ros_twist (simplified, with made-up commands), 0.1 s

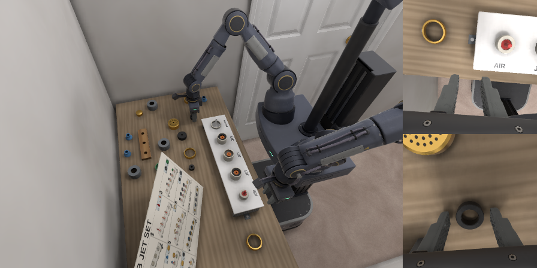R 465 -281 840, 0 0 -100, -8 -100 0, 53. L 332 296 1007, 9 0 -100, 0 -100 0, 29. Base. Camera 648 570 1812, -16 -59 -79, -97 25 0

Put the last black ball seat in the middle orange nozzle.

right_twist: {linear: {x: 0.000, y: 0.001, z: -0.003}, angular: {x: 0.00, y: 0.00, z: 0.00}}
right_gripper: {position: 0.014}
left_twist: {linear: {x: 0.000, y: 0.000, z: 0.000}, angular: {x: 0.00, y: 0.00, z: 0.00}}
left_gripper: {position: 0.029}
cmd_vel: {linear: {x: 0.000, y: 0.000}, angular: {z: 0.00}}
